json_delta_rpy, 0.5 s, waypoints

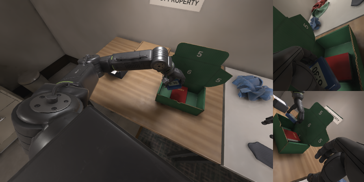R 447 -289 184, 24 28 -93, 59 71 37, 34, tips 12 16 104, 18 63 105, 3 62 105, -11 63 102, -23 64 92. L 500 69 121, 4 -4 -100, -69 72 -6, 70, tips 13 3 105, 17 -79 105, 4 -80 105, -10 -80 102, -23 -76 91. Base. Head 35 55. Camera 112 40 549, 47 32 -82, 57 -82 0

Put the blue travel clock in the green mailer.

{"right": {"position": {"x": 0.3, "y": -0.2, "z": -0.2}, "thumb": {"thumb_x": 0.1, "thumb_y": 0.1, "thumb_z": 0.0}, "index": {"index_x": -0.1, "index_y": 0.3, "index_z": 0.2}, "middle": {"middle_x": 0.0, "middle_y": -0.7, "middle_z": 0.0}, "ring": {"ring_x": 0.0, "ring_y": -0.8, "ring_z": 0.0}, "little": {"little_x": -0.1, "little_y": -0.2, "little_z": 0.1}}, "left": {"position": {"x": 15.1, "y": -63.2, "z": -5.7}, "rotation": {"roll": 0.9, "pitch": 0.6, "yaw": 2.0}, "grip": 0.69, "thumb": {"thumb_x": 0.4, "thumb_y": -31.0, "thumb_z": -1.0}, "index": {"index_x": -0.5, "index_y": 19.0, "index_z": 0.0}, "middle": {"middle_x": 0.4, "middle_y": 10.1, "middle_z": -0.3}, "ring": {"ring_x": -0.4, "ring_y": 5.4, "ring_z": 0.7}, "little": {"little_x": 0.4, "little_y": 0.0, "little_z": 0.1}}, "base": {"forward": 0.2, "left": -0.2, "turn_left": 0.0}, "head": {"pan": -0.8, "tilt": 0.0}}
